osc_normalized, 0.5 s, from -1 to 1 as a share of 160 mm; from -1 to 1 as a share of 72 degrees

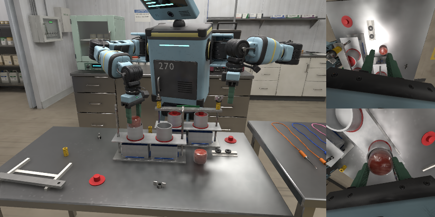R 478 -67 201, 0 -1 -100, 98 -18 0, 56. L 371 339 306, 0 -1 -100, 100 0 0, 29. Base. Camera 1275 376 587, -88 -33 -35, -35 94 0

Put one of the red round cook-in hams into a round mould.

[-0.002, -0.002, -0.106, 0.007, 0.002, 0.000, 0.02, 0.000, 0.000, 0.000, 0.000, 0.000, 0.000, 0.47, 0.000, 0.000, 0.000]
